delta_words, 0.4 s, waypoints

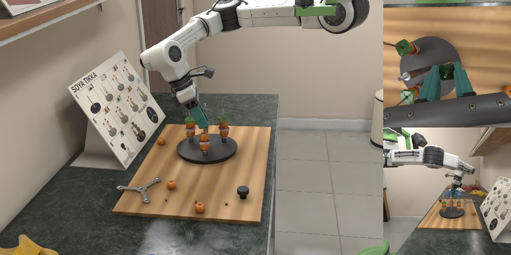R 1 532 1239, 40 92 0, -1 0 -100, 27. Base. Camera 1494, -2 41 91, 100 6 0

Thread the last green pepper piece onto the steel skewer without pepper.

R down 20 tipaway 0 open 12 B500500500
